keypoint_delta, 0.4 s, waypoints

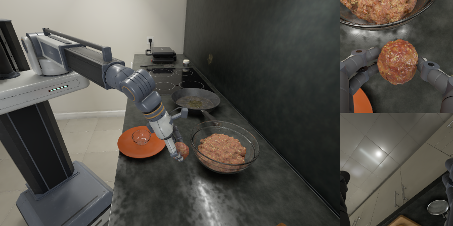R -438 186 130, 0 100 0, 60 0 80, 126, tips 0 -75 146, 12 74 147, -12 74 147. L 39 379 402, 46 89 2, 6 0 -100, 44, tips 0 33 146, 12 -28 146, -12 -28 147. Camera 473, 2 52 86, 100 -3 0

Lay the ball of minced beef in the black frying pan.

R500500500500500500500500500 L498497500499499504500499495t500499500i500501500m500502500
